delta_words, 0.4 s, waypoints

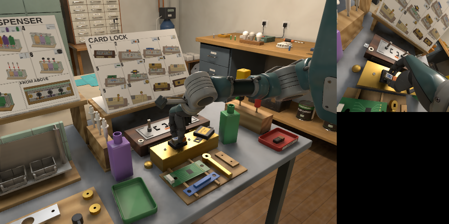R 26 403 652, -1 100 0, -35 0 93, 15, tips 15 30 124, 23 60 126, 6 61 125, -10 41 58, -21 40 52. Camera 1288, -1 44 90, 100 1 0

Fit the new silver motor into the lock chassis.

R up 24 tipaway 0 close 14t501515496i499492498m500494498r500500500l500502498
